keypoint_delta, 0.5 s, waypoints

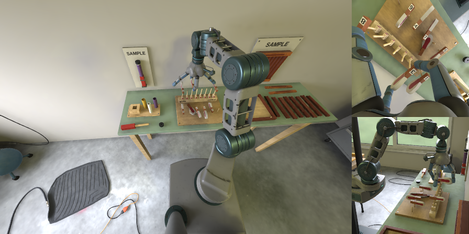R 113 498 584, 0 100 0, -100 0 -7, 160, tips 0 -126 136, 26 0 160, 0 124 138, -83 0 159. Base. Camera 645, 0 82 57, 100 0 0

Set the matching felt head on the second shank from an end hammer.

R499518499499500503499498502t500500500i490500496m500502498r512500503 B500500500
